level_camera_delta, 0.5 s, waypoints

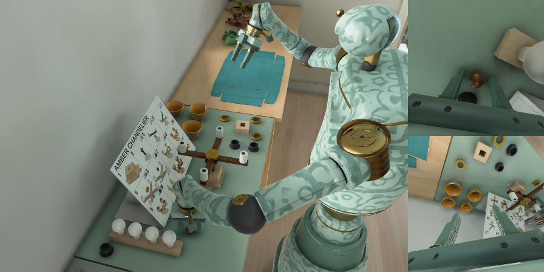R 124 723 1301, -43 88 -22, 46 0 -89, 64. L -75 1030 699, 0 100 0, -100 0 6, 49. Base. Camera 1047, -2 66 76, 100 3 0

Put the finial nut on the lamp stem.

R500500500 L500499500500500500451
